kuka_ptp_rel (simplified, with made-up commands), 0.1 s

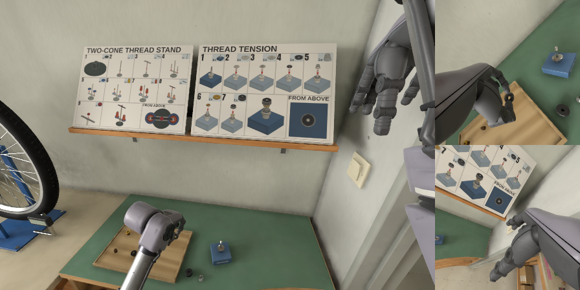R joints 119 -20 32 -3 -114 18, 592 -59 611, 0 0 -100, 100 0 0, 96, tips 15 -12 123, 26 105 124, 5 106 125, -16 106 122, -40 102 103. L joints 31 19 102 16 -96 7, 589 377 98, 0 0 -100, -100 -7 0, 9, tips 16 -28 108, 22 -59 109, 5 -44 68, -12 -41 60, -27 -39 54. Torso joints 561. Base. Head 25 25. Camera 243 39 688, 82 39 -43, 43 -90 0

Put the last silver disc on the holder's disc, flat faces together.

L: PTP_REL {A1 1.54, A2 -1.91, A3 -1.19, A4 0.53, A5 -0.37, A6 -3.26}
L: GRIP(5.9)
